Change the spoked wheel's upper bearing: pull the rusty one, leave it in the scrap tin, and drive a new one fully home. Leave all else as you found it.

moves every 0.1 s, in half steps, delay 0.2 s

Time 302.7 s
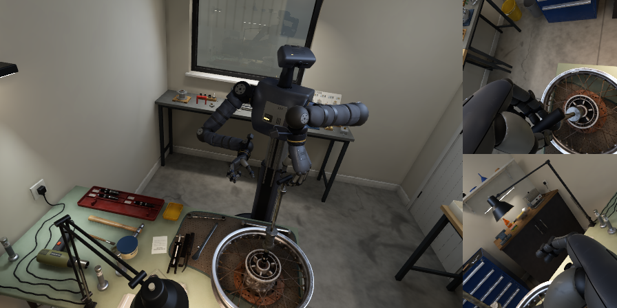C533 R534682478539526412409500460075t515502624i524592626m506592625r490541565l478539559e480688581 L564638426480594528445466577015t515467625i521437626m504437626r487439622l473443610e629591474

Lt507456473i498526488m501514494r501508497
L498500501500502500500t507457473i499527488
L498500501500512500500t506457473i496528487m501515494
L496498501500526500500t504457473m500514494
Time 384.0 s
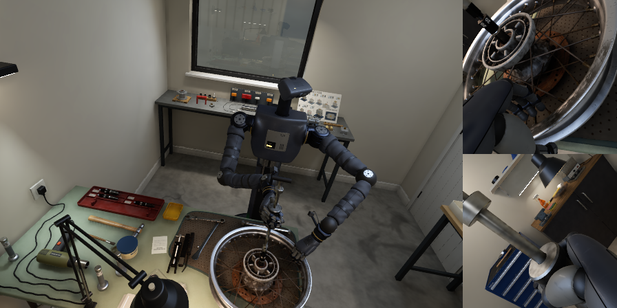C533 R569682417558507419418505443000t517550618i520556624m505539619r488548619l475566609e516718523 L614766444508600503592491537047t515484624i522422625m504422625r487422622l472420610e685679497

R493588511501500502500e494534538
R493600511499500503500e499536540
R493594511e502532537
R493574511e503524528
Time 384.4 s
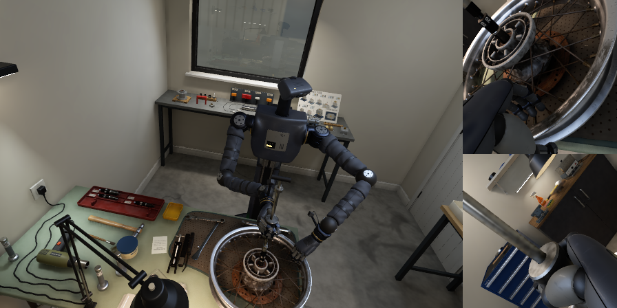C533 R569701418558507419419504442000t517550618i520556624m505539619r488548619l474566609e516725529 L614766444508600503592491537047t515484624i522422625m504422625r487422622l472420610e685679497

R491548511499500504500e501516521
R489534512e498510513
R489536510504502501500e496510514
Re498510513
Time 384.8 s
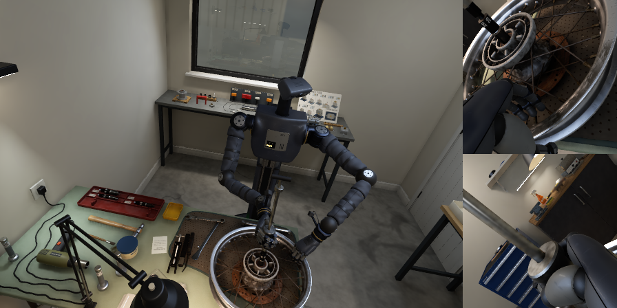C533 R569713418559506419419501441000t519550618i521556624m505539619r488547619l475565609e518730535 L614766444508600503592491537047t515484624i522422625m504422625r487422622l472420610e685679497

hold
hold
hold
R488410508e487478475
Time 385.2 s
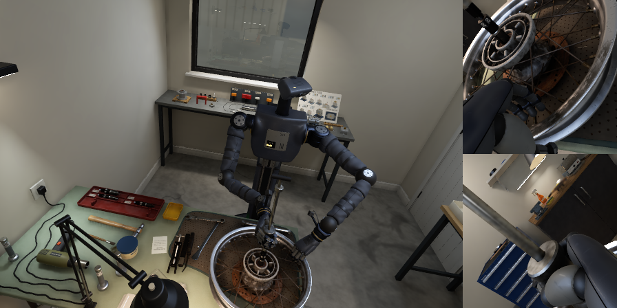C533 R570713418559508420420500441000t519550618i521556624m505539619r488547619l475565609e517729535 L614766444508600503592491537047t515484624i522422625m504422625r487422622l472420610e685679497

R489286504e484432427
R496180501e500376384
R503196508e514350384
R499404509e501452466
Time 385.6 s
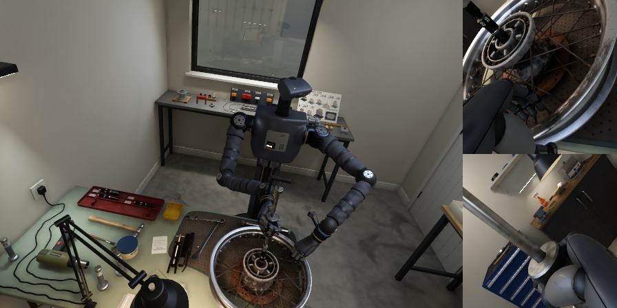C533 R569685417558508419419503442000t517550618i521556624m505539619r488548619l474566609e515723527 L613767444508600503592491537047t515484624i522422625m504422625r487422622l472420610e685680497

R494656508e482586567
R493748511e483614602
R491738511e499594597
R492664513e505558566
